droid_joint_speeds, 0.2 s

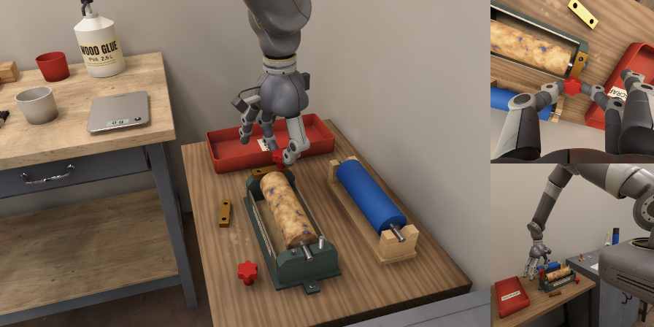R joints -6 49 10 95 -23 43 -93, 626 132 123, 0 0 -100, -24 97 0, 26, tips 0 -26 175, 30 95 176, 0 24 178, -30 95 176. Torso joints 943. Base. Camera 389 -478 564, 21 79 -58, 95 -30 -7

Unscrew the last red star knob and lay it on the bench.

[0.32, 0.04, 0.44, 0.01, -0.58, 0.08, -1.82, 0.93, 0.000, 0.000, 0.000, 0.000, 0.000, 0.000, 0.000, 0.000, 0.000, 0.000, 0.000, 0.000, -0.004, 0.000, 0.000, 0.00]
